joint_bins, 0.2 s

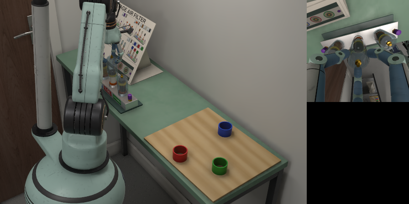R joints -54 25 94 -7 57 -168, 302 411 1027, 0 0 -100, -70 -71 0, 40, tips 0 -27 146, 25 15 146, -24 14 146. Torso joints 283. Base. Camera -465 -1045 1991, 45 67 -59, 83 -56 -1

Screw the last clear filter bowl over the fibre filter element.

129 134 133 127 117 129 45 128 128 128 128 128 128 128 128 128 128 128 128 128
